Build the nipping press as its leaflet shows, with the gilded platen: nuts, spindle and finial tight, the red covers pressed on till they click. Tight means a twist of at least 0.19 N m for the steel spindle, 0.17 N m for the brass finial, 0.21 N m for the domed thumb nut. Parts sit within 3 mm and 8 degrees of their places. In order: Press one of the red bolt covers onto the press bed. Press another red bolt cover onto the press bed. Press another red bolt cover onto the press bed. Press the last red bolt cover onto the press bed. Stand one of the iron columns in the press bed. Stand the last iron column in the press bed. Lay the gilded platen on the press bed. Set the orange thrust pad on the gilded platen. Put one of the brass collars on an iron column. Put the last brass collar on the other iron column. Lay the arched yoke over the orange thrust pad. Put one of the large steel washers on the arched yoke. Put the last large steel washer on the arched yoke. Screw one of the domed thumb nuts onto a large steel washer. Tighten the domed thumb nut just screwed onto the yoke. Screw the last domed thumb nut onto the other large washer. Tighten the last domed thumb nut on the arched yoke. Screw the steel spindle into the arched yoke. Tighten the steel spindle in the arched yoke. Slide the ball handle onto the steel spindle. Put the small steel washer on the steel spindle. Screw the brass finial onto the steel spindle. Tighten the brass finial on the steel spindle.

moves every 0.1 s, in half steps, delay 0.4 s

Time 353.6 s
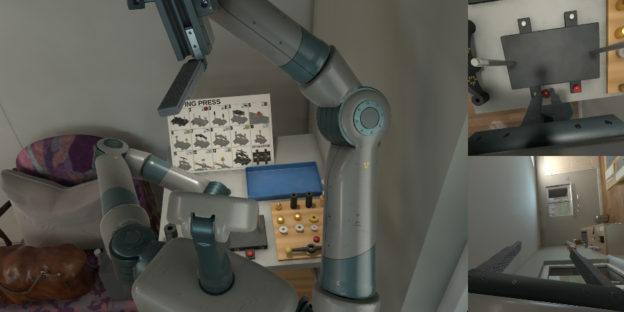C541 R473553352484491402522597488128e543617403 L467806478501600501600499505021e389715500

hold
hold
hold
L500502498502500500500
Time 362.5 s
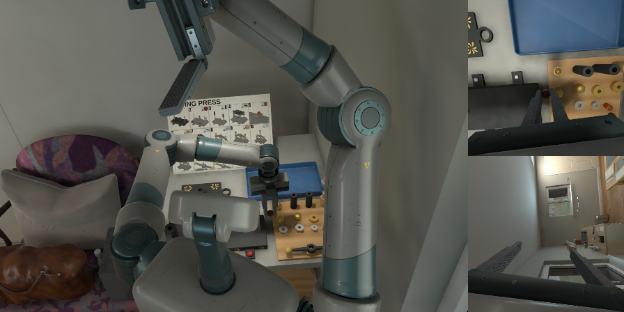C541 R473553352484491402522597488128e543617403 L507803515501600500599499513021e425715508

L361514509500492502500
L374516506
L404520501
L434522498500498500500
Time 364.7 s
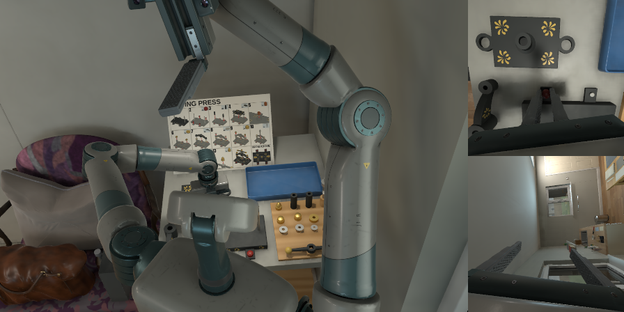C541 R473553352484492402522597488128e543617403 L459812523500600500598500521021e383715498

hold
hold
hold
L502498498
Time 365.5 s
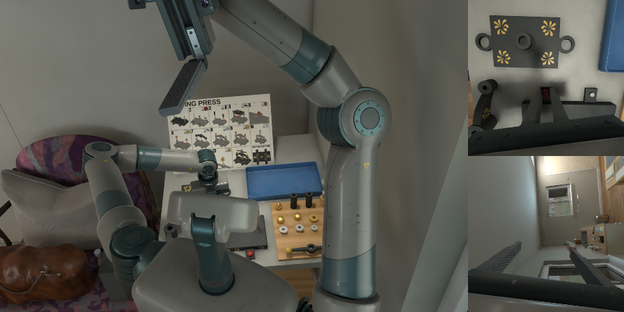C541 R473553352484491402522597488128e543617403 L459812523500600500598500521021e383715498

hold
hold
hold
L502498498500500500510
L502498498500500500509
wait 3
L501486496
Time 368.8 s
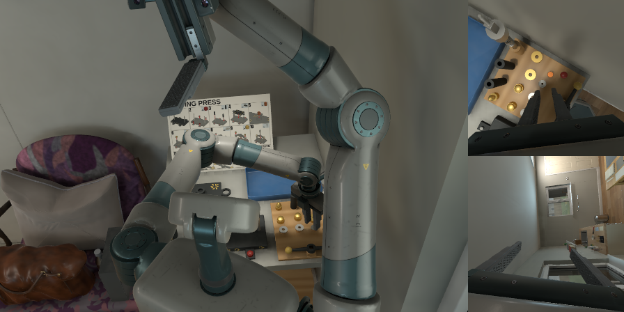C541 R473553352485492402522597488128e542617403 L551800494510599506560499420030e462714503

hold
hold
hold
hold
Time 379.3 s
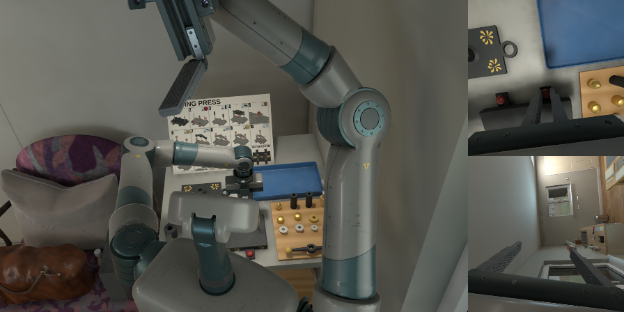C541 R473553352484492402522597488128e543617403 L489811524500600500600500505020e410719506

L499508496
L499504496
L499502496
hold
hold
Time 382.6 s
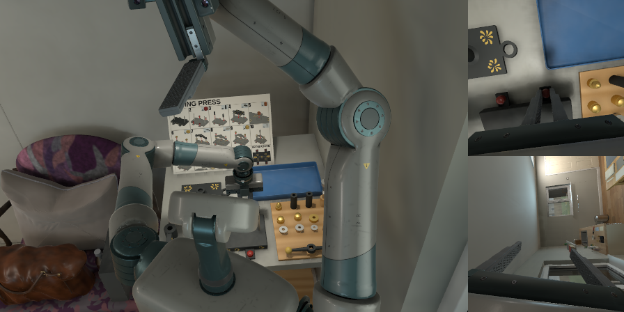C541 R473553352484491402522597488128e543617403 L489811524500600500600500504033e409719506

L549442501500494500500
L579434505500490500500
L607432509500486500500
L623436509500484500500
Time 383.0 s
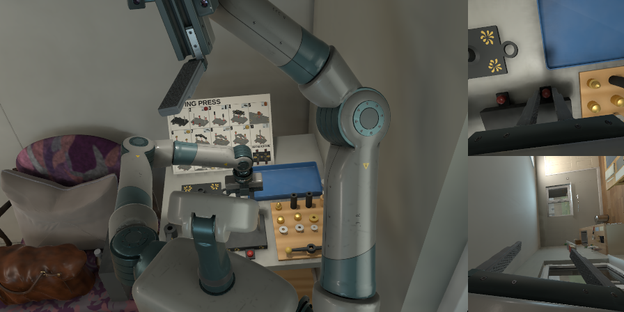C541 R473553353484491402522597488128e543617403 L490809524500600500600500505032e410718506

L633442509500484502500
L636446510500484500500
L631458509500486500500
L621468508502488500500
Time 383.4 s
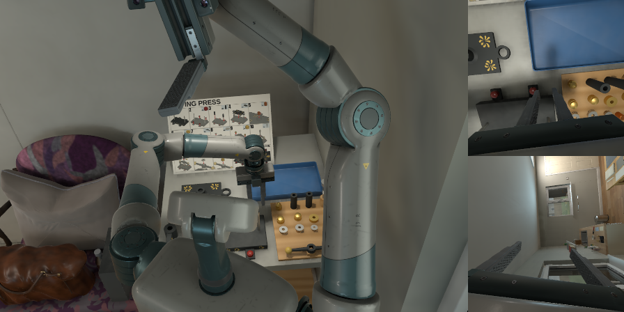C541 R473553352485491402522597488128e543617403 L504799526500600500599500512032e423714508

L594486506502492500500
L564504502
L533510501
hold
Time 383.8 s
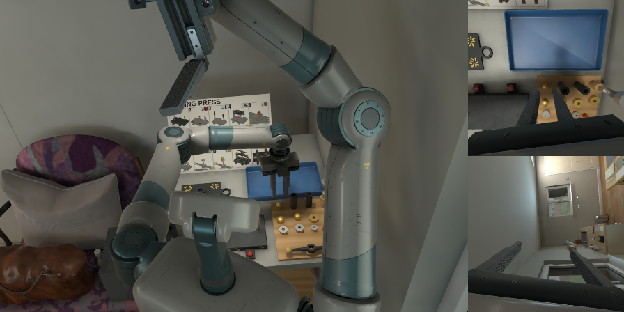C541 R473553352485492402522597488128e543617403 L522793528500600499598500519032e438712508

hold
hold
hold
hold
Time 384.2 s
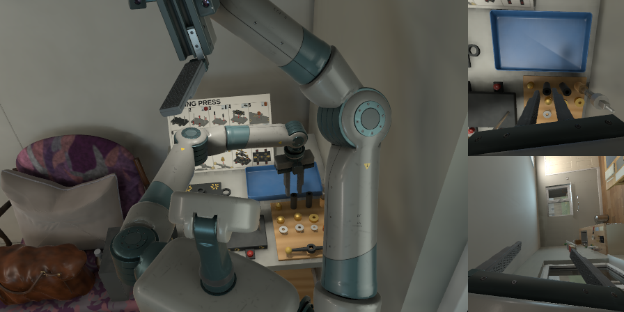C541 R473553352484492402522597488128e543617403 L533793529500600499598500522032e452713506

L501508496
L501520496
L501532496
L501536496
L502534498
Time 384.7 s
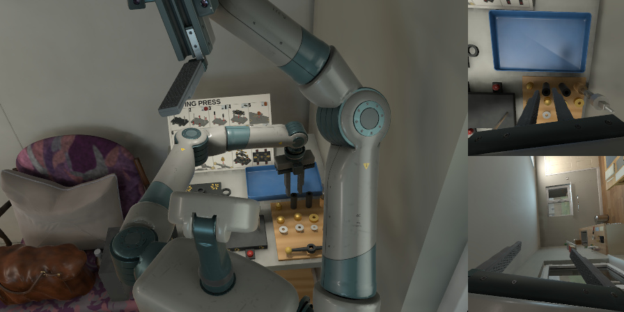C541 R473553352484491402522597488128e543617403 L533793529500600500598500521032e452713506

L500526498
L500516498
hold
hold
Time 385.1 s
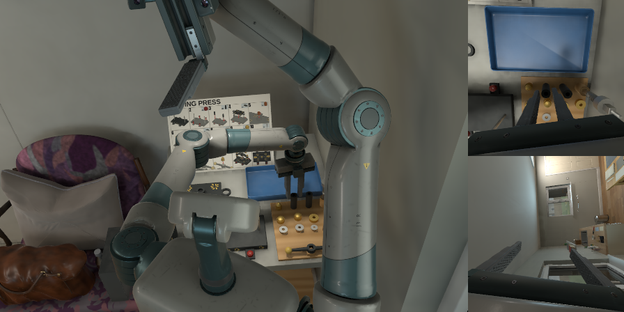C541 R473553352484491402522597488128e543617403 L533799528500600500598500521032e453716506

hold
hold
L502498498500500500468
hold
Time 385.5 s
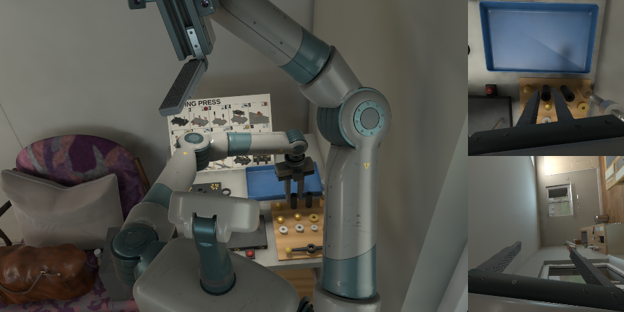C541 R473553352484491402522597488128e543617403 L533801529500600500598500521032e453718505

hold
hold
L501486496
L501468496
L492444490502502500500
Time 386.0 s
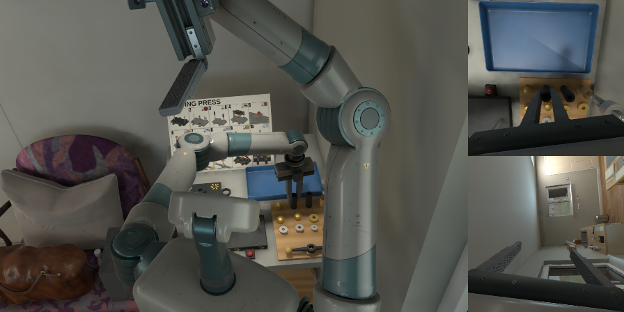C541 R473553352484491402522597488128e543617403 L533802529500600500598500522023e453718505

L472424476502508500500
L451410458500516500500e442442515
L432406444500524500500e423444515
L421408434498528500500e413444514
L414412427498528500500
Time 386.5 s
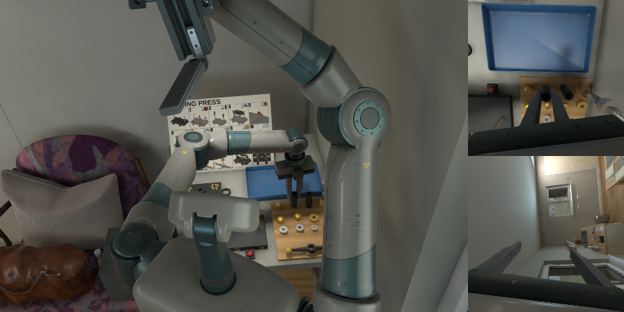C541 R473553353484491402522597488128e543617403 L533798528500600500598500521023e452716506

L410416426498528502500
L409418424498528502500
L409426424498528502500
L416438427498526502500
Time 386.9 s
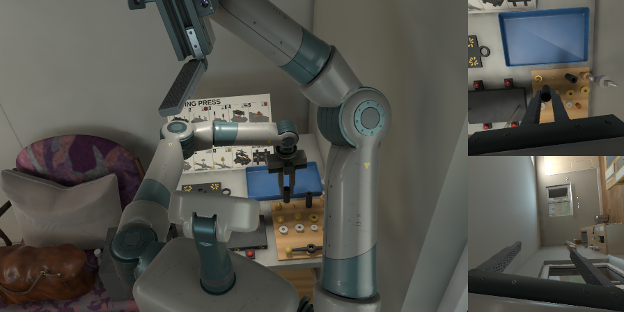C541 R473553352484491402522597488128e543617403 L522783520501600501600499509023e436705509

L429456438498520502500
L449478454
L467494471
hold
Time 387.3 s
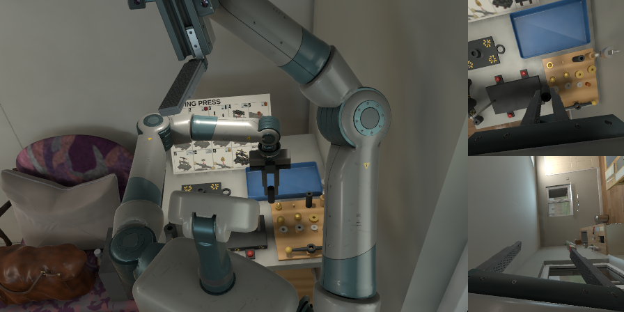C541 R473553352484491402522597488128e543617403 L510772510501600501600499495023e425700509

hold
hold
hold
hold
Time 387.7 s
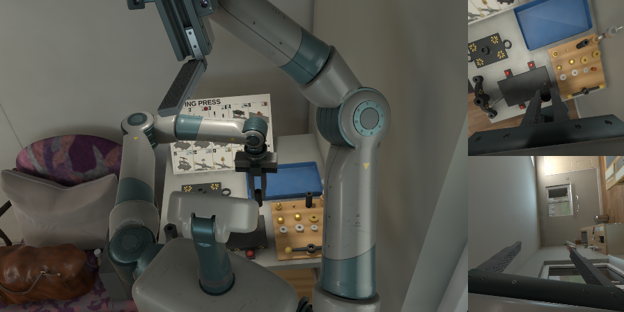C541 R473553352484491402522597488128e543617403 L500767502500600500599500487023e415698508

L501500496
L501504496
L501508496
L501512496
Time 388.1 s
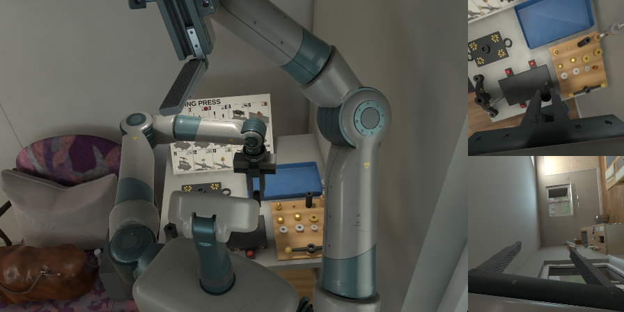C541 R473553353484491402522597488128e543617403 L499767501500600500599500487023e415698508

L500516498
L500524498
L499536496
L501552496e502528502
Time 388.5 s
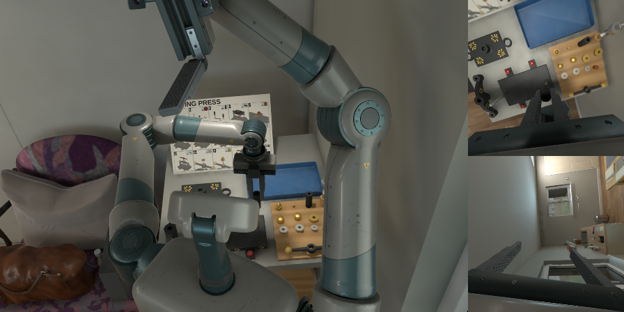C541 R473553352484491402522597488128e543617403 L499768501500600500599500487023e415698508

L502572498e503534503
L502596498
L500610498
L502594498
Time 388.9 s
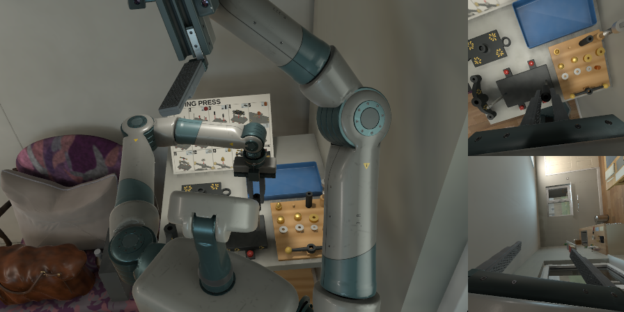C541 R473553352484491402522597488128e543617403 L499772501500600500599500487023e415700508

L499578496
L499562494
L501542496
L502526498
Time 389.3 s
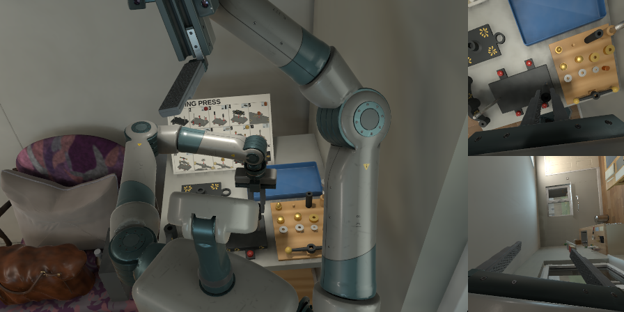C541 R473553353484491402522597488128e543617403 L499785501500600500599500487023e416707508

L501514496
hold
hold
hold
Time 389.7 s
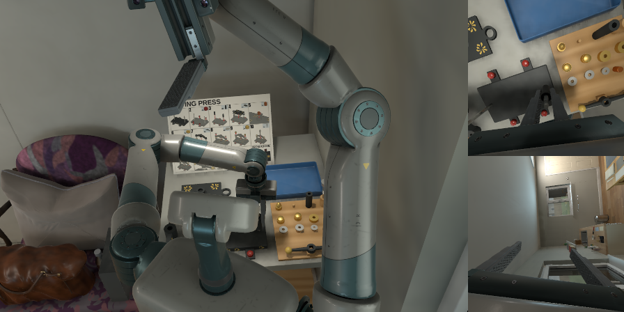C541 R473553352484492402522597488128e543617403 L499797501500600500599500487023e417713508

L499498496500500500510
hold
hold
hold
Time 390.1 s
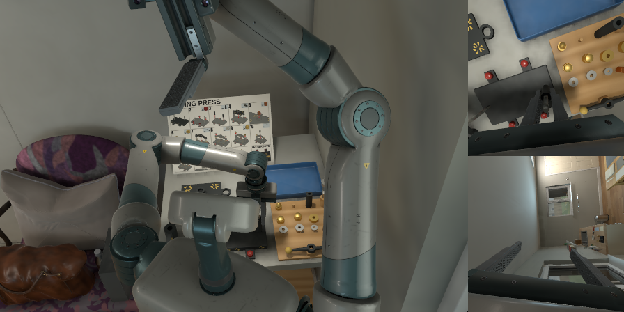C541 R473553353484491402522597488128e543617403 L499799501500600500599500487023e417714508

L502496500
L502480500
L505460503
L513438522
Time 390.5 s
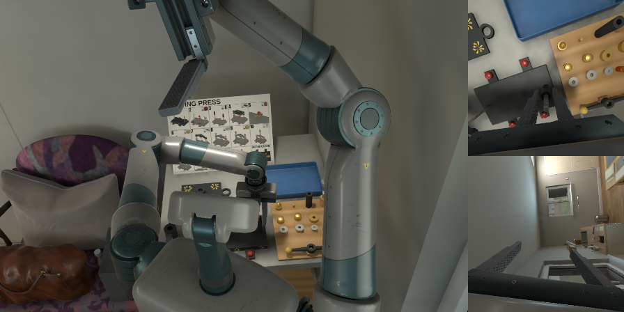C541 R473553352484492402522597488128e543617403 L499799501500600500599500487033e417714508

L526426543
L544430570
L563446586500496500500e559472505
L580466593500478500500e581484504
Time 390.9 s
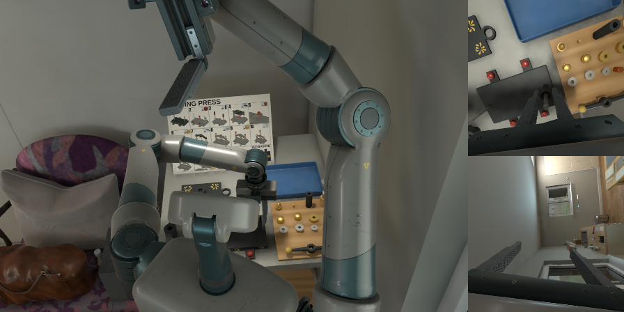C541 R473553353484491402522597488128e543617403 L500795502500600500599500487033e417713508

L594484591500458500500e603492501
L606500579502444500500
L617510564502436500500
L625520546504434499500
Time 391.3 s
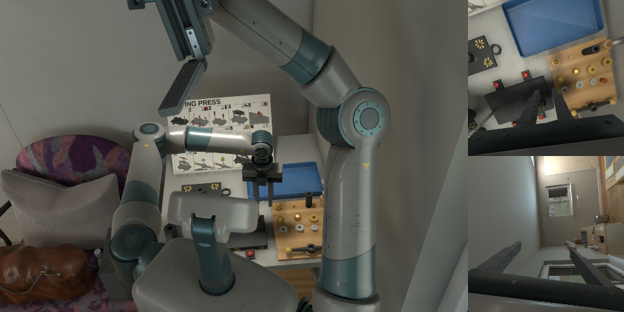C541 R473553352485491402522597488128e543617403 L507786513500600499599500488033e421708508

L628528531504434499500
L620532516504438499500
L608532506504446499500
L580530500504462499500
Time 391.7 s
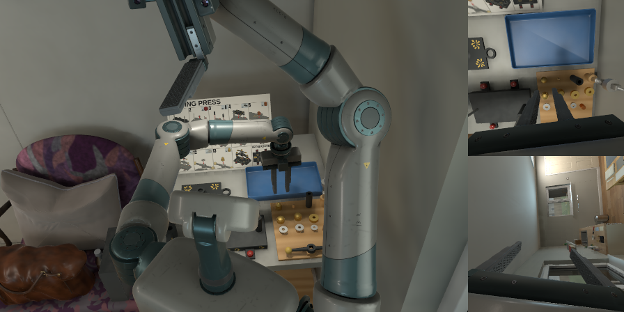C541 R473553352484492402522597488128e543617403 L526786527500600499598501522033e444708508

L552528496
L528518496502490500500
L514510497
hold
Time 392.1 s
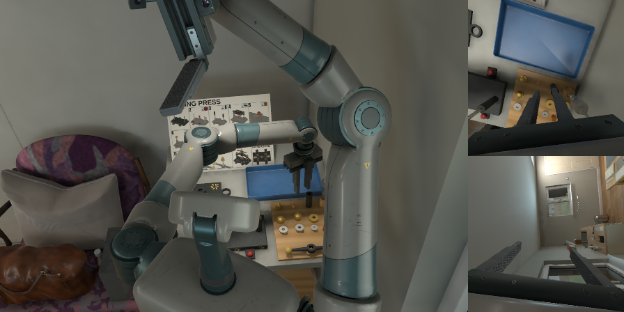C541 R474553352485492402522597488128e543617403 L543791529500600499587501550033e463712503

hold
hold
hold
L500508498
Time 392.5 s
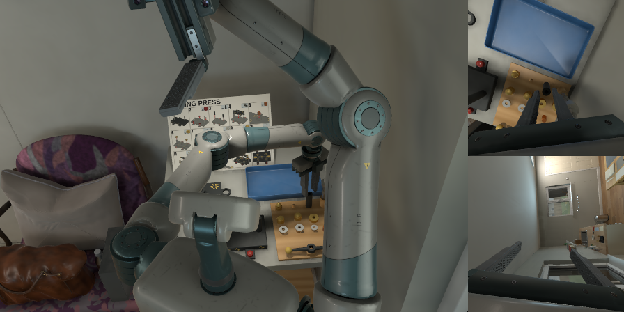C541 R473553352485492402522597488128e543617403 L547794529500600500585500553033e467714501

L500520498
L500530498
L501536496
L501532496
L500526498
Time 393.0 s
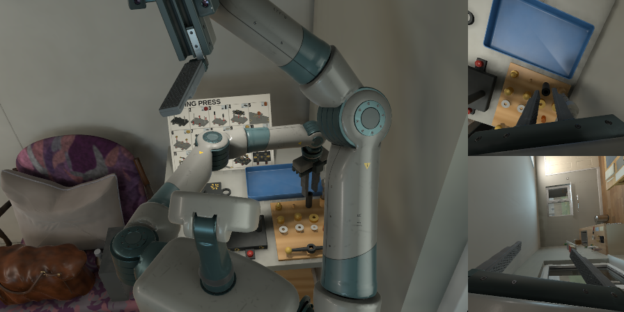C541 R473553352484492402522597488128e543617403 L547795529500600500585500553033e468714501

L500516498
hold
hold
hold
